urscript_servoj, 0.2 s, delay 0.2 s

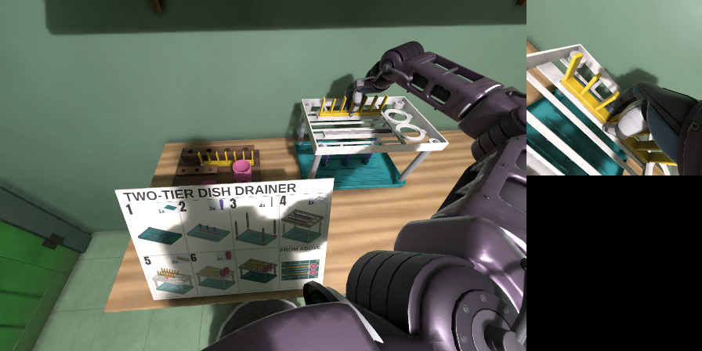R joints 112 81 -110 79 -97 58 -164, 494 -520 211, -2 0 -100, 96 -28 -2, 12, tips 12 24 105, 18 49 105, 4 48 105, -11 46 102, -24 45 91. Torso joints 711. Base. Camera 119 -36 565, 56 -27 -78, -43 -90 0
servoj([1.9614, 1.4172, -1.9265, 1.3868, -1.6929, 1.0086, -2.8568])
rq_move(217)
set_thumb([0.012, 0.024, 0.105])
set_index([0.018, 0.049, 0.105])
set_middle([0.004, 0.048, 0.105])
set_ring([-0.011, 0.046, 0.102])
set_little([-0.024, 0.045, 0.091])
set_torso([0.711])
set_base([0.000, 0.000, 0.0000])

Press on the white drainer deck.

servoj([1.9614, 1.4170, -1.9264, 1.3864, -1.6922, 1.0086, -2.8577])
rq_move(174)
set_thumb([0.012, 0.017, 0.104])
set_index([0.018, 0.057, 0.105])
set_middle([0.004, 0.058, 0.105])
set_ring([-0.011, 0.055, 0.102])
set_little([-0.024, 0.054, 0.092])
set_base([0.000, 0.000, 0.0003])
